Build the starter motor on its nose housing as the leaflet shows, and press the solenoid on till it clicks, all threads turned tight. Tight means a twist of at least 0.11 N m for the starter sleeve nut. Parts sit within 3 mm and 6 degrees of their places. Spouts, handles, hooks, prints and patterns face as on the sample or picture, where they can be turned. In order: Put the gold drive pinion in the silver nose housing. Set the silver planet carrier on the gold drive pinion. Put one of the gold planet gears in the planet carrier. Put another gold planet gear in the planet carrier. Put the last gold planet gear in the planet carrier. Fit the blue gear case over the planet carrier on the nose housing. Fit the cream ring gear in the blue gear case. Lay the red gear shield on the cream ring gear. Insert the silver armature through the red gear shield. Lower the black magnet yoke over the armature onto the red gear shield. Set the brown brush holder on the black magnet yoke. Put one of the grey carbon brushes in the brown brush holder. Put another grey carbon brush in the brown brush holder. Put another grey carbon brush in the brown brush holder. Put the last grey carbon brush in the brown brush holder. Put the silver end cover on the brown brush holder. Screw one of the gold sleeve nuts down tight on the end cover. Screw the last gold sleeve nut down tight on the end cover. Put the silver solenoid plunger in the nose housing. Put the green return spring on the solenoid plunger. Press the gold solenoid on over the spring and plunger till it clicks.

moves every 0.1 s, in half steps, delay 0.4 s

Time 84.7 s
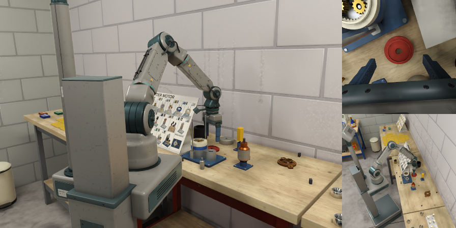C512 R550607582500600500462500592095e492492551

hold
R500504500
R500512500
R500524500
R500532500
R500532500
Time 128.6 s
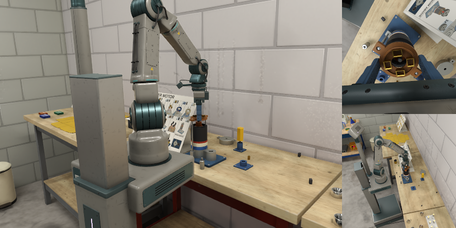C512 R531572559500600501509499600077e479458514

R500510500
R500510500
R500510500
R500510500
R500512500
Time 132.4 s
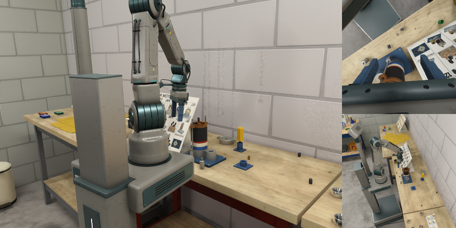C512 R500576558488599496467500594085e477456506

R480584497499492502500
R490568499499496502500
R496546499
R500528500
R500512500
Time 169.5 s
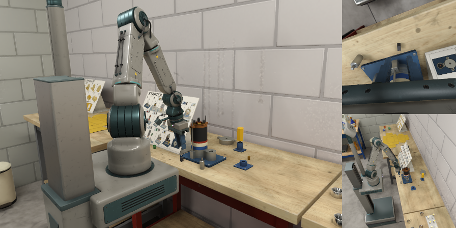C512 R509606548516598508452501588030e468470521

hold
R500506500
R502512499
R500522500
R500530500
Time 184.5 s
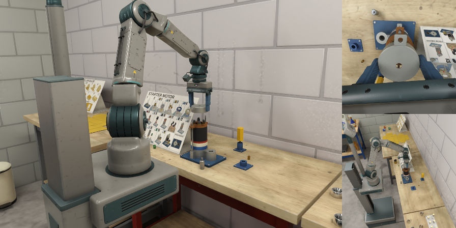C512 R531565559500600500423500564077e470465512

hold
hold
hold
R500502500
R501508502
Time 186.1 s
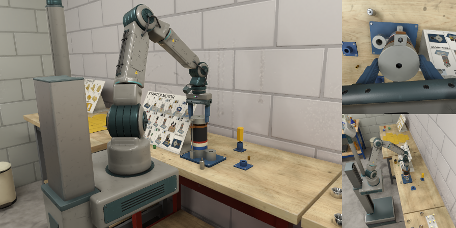C512 R531576559500600500423500564077e472468517

hold
hold
R500502500500500500510
R500502500500500500508
hold
hold
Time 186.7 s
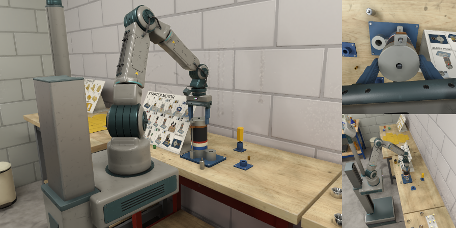C512 R531577559500600500423500564077e472468518

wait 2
R500486500e492498496
R500470500e488492489
R500450500e488486476
R506438498500498500500e492482471
R526440494500490500500
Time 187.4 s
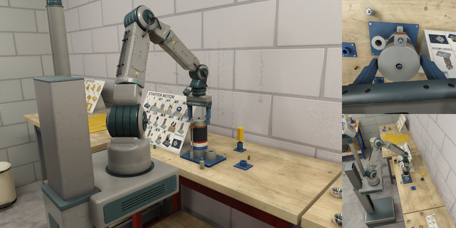C512 R531577559500600500423500564085e472468518

R547456488500480500500
R570480485500470500500
R585498481500464500500
R592514481500462500500
R593526479500462500500
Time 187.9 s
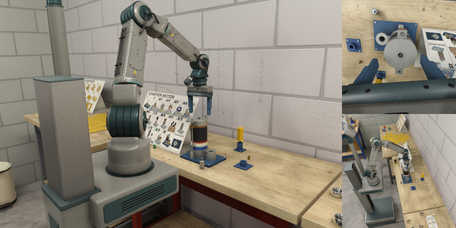C512 R534564558500600500420500560085e472465512

R593536479500462500500
R593546479500462500500
R589556480500462500500e574548525
R586566480500462500500e574552523
R576578483502466499500e573554518
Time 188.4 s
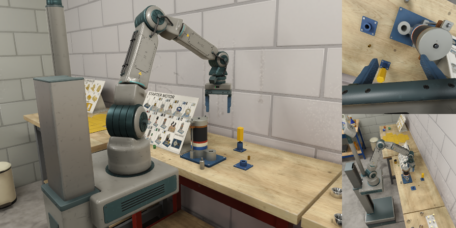C512 R559567552500600500404500527085e488472518

R567588485502472499500
R552596489502478499500
R537596491502484499500
R521586494500490500500
R510570497
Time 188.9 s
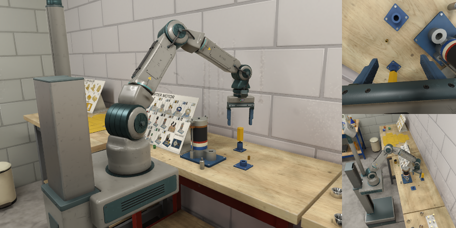C512 R581586548499600500400499495085e508486523

R504548499
R501530502
R500514500
hold
hold
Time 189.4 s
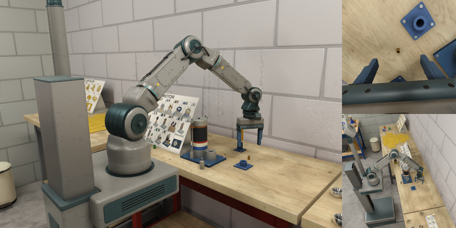C512 R587606546499600500401499487085e518498525

hold
R500506500502500499460
R500514500502500499460
R500526500500500500460
R501534502
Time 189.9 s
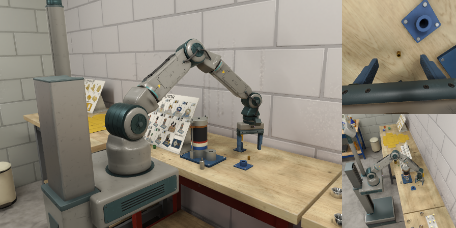C512 R587608546500600500401500487082e519498526

R501534502e507522512
R500528500
R497520500
R499514498
hold
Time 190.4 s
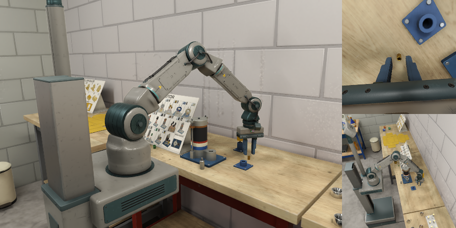C512 R587615547500600500401500487027e521502527

hold
hold
R500500500500500500473
hold
hold
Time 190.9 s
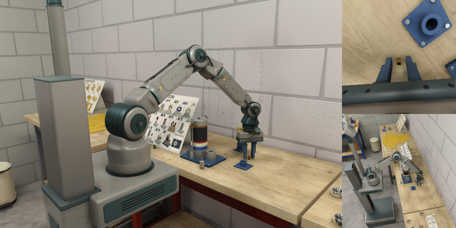C512 R587618546500600500401500487027e522504528

hold
R500492500
R500480500
R496458501500496500500
R487434500500490500500
R471418502500480500500
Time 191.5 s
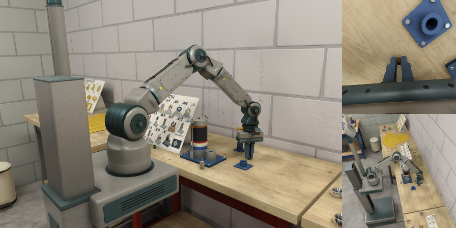C512 R587617547500600500401500487009e521504528

R456414502500470500500
R444420504500464500500e444434478
R443428505500462500500
R443436505498462501500
R444442504498462501500
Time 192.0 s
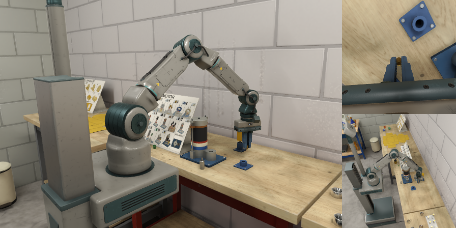C512 R580598547500600501405501470009e514491523

R443448502500462500500
R441452503500462500500
R443454505498462501500
R443454505498462501500
R443456505501462502500
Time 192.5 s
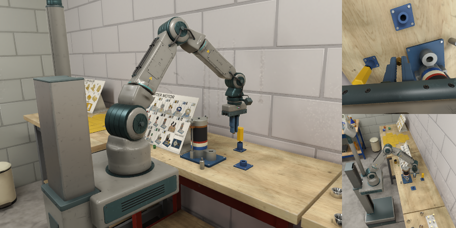C512 R566584548500600500419501442009e500476516

R441458503501462502500
R443462502500462500500
R444464504498462501500
R443466505498462501500
R443468505500464500500
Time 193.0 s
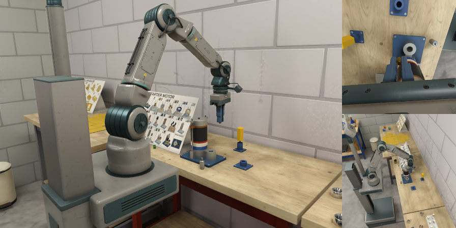C512 R550572549500600501444501417009e489467506

R441470503500462500500
R441474503500462500500
R444482504500464500500
R451490503500468503500
R458502502500472503500
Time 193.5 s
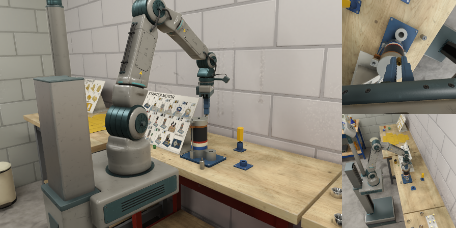C512 R534562550500600500479500402009e480461497

R471518502500480500500
R481526502500488500500
R493526501
R499518498
hold
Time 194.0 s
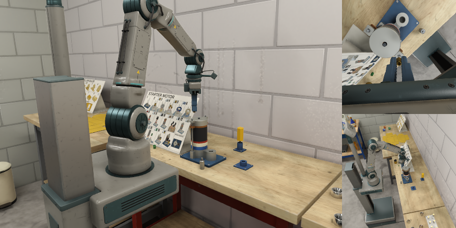C512 R523563551500600500504500400009e476459492

hold
R500500500
hold
hold
hold
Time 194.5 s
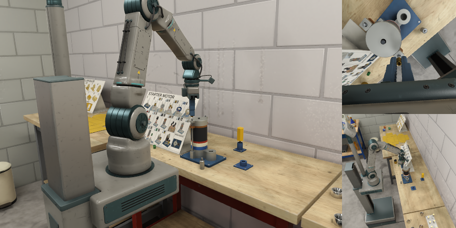C512 R522566551499600500505500400009e476459494

R500504500
R500508500
R500508500
R500508500
R500508500
R500510500
R500508500
R500508500
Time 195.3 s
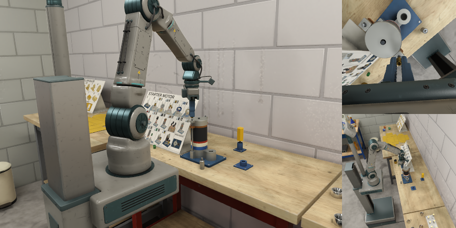C512 R522568551499600500505500400009e477459495

hold
hold
R500502500500544500500
R500504500500588500500e487500510
R500504500500608500500
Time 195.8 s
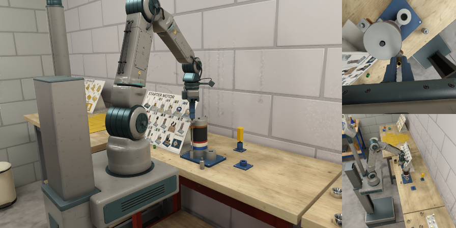C512 R522570551500600500505500400009e477460496

R500504500499610498500
R499504498500612500500
R499504498500612500500
R499504498500612500500
R499504498500612500500
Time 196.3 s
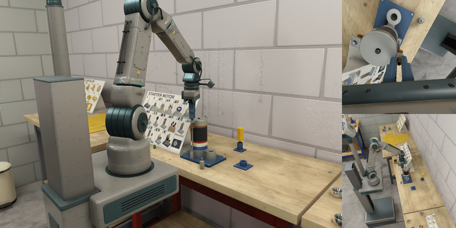C512 R522570551500600500448500415009e475460497

R499504498500610500500
R499504498500610500500
R499504498500612500500
R499504498500612500500e485504517
R499504498500612500500
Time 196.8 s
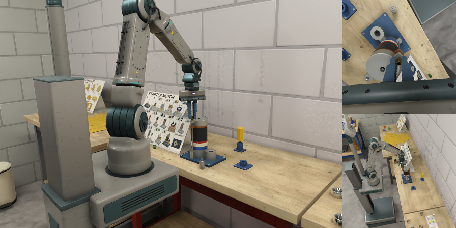C512 R522570551500600500400500509009e473460499

R499504498500612500500
R499504498500612500500
R499504498500610500500
R499504498500610500500
R500504500500612500500
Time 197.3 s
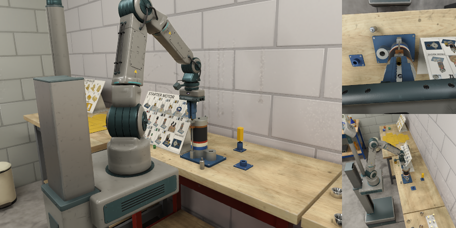C512 R522570551500600500446500584009e470460501

R500504500500612500500e477508523
R500504500500612500500
R500504500500612500500
R500504500500610500500
R500504500500610500500
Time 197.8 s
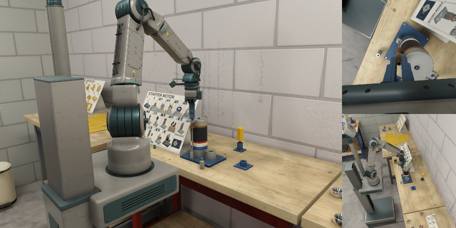C512 R522570551500600500542500591009e466462505

R500504500500612500500e467516532
R500504500500612500500
R500502500500604500500
R500502500500566500500
R500502500499526498500
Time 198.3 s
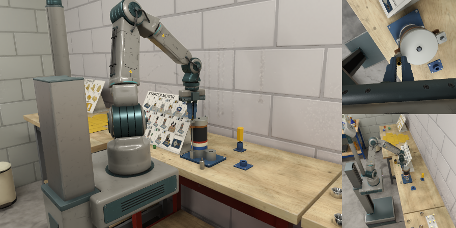C512 R522570551500600500599500513009e459464512

hold
hold
R500502500500500500510
R500502500500500500508
hold
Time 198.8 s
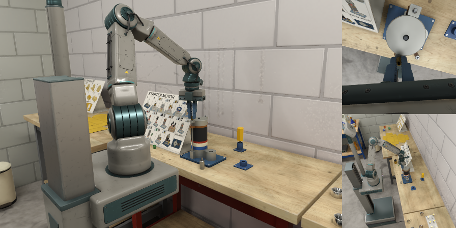C512 R522570551500600500589500455009e454467516

hold
R500500500500492500500
R500500500500456500500
R500500500500416500500
R500500497500394500500
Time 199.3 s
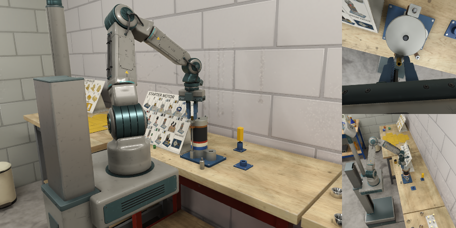C512 R522570551500600500589500455019e454467516

R502500499500390500500
R500500500501390502500
R500500500501390502500
R500500500500390500500
R500500500500392500500
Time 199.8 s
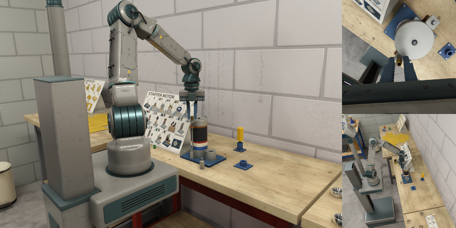C512 R522570551500600500597500525017e461464510

R500500500500392500500e514496489
R500500500500390500500
R498500501498390501500
R500500500498390501500
R502500499500390500500
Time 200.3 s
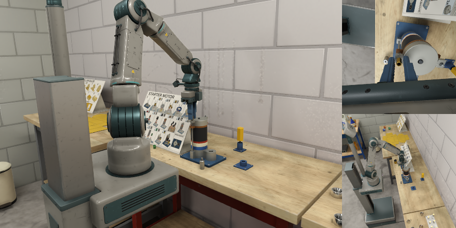C512 R522570551500600500541500591017e467461504

R502500499500390500500
R499500498500390500500
R498500501501390502500
R500500500501390502500
R500498500500392500500
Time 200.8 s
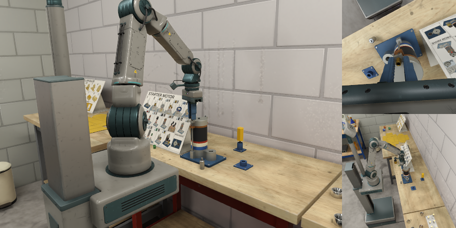C512 R522570551500600500444500583017e471461501

R500500500500392500500e505498496
R500500500500390500500
R500500500500390500500
R502500499500390500500
R502500499500390500500
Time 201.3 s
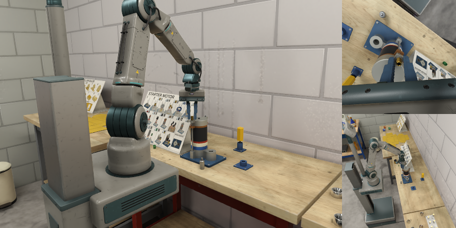C512 R522570551500600500400500498017e474460499

R500500500501390502500
R500500500501390502500
R500500500502398499500
R500500500502434499500
hold
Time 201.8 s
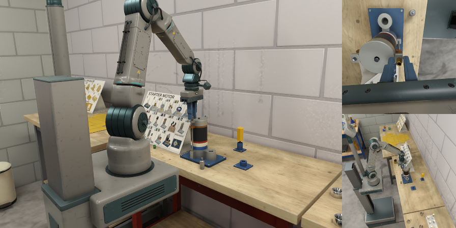C512 R522570551499600500458500409017e477460497

hold
hold
R500500500500500500483
hold
hold
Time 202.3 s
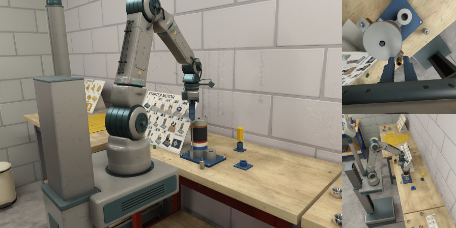C512 R522570551500600500506500400017e478460496

hold
R500500500500524500500
R500500500500568500500e489502509
R500500500500598500500
R500500500500608500500
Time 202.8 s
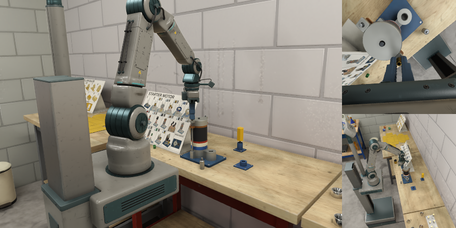C512 R522570551500600500504500400009e478460496

R500500500498610501500
R500500500498610501500
R500500500500610500500
R500500500500610500500
R500500500500610500500
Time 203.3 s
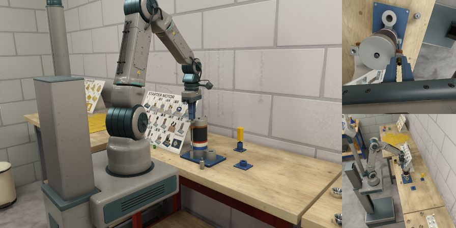C512 R522570551500600500424500435009e475460497

R500500500500610500500
R500500500498610501500
R500500500498610501500e486502514
R500500500500610500500
R500500500500610500500
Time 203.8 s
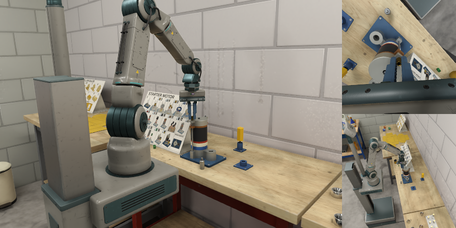C512 R522570551500600501402500519009e473460499

R500500500500610500500
R500500500500610500500
R500500500500610500500e481504515
R498500501500610500500
R498500501500610500500
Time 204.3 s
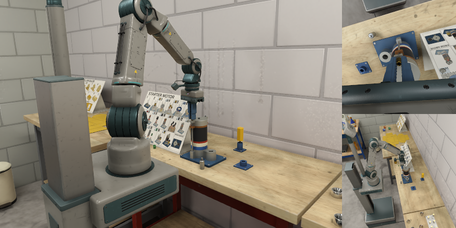C512 R522570551500600500474500596009e470461502

R498500501500610500500
R500500500500610500500
R500500500500610500500
R500500500500610500500e471512528
R500500500500610500500
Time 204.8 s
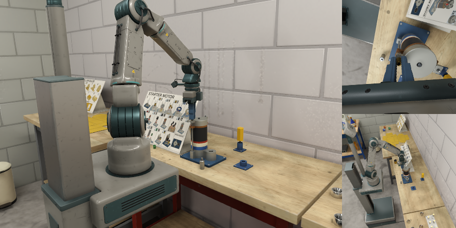C512 R522571551500600500568500574009e465462506

R500500500500610500500
R500500500500610500500
R500500500500586500500
R500500500500542500500
hold
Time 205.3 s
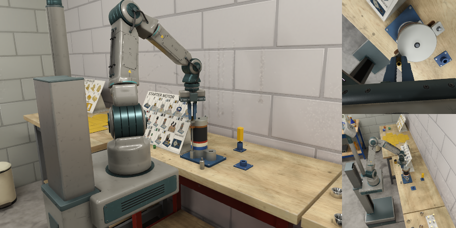C512 R522571551500600501598501482009e458465513

hold
R500500500500500500510
R500500500500500500508
hold
R500500500
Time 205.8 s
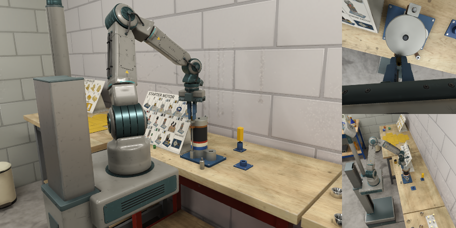C512 R522571551500600501589501454009e455467516

R500500500500492500500
R500500500500454500500
R500500500500416500500
R502500499500396500500
R502498499500390500500
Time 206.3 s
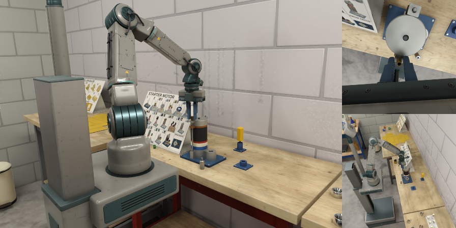C512 R522571551500600501590501456017e455467516

R500498500500390500500
R500500500500390500500
R500500500500390500500
R500500500500390500500e517494486
R500500500500390500500
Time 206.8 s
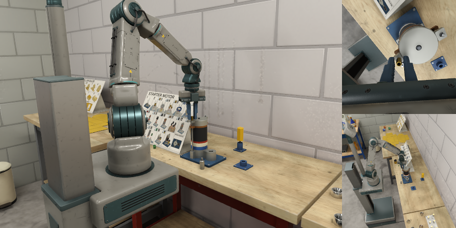C512 R522570551500600500590500543017e463463508

R500500500500390500500
R500500500500392500500
R500500500500392500500
R500500500500390500500
R500500500500390500500
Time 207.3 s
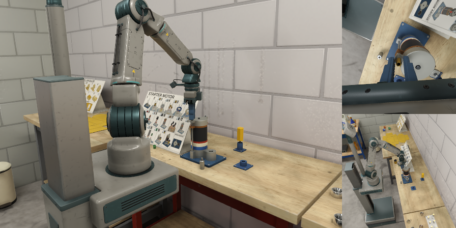C512 R522571551500600500511500599017e468461504

R500500500500390500500
R500500500500390500500e506500495
R500500500500390500500
R500500500500390500500
R502498499500390500500
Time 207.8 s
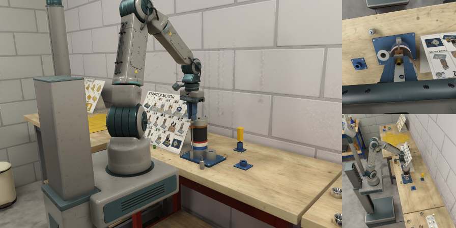C512 R522571551500600501416500555017e472460500

R502500499500390500500
R500500500500390500500
R498500501500390500500
R500500500500390500500
R499500498500392500500
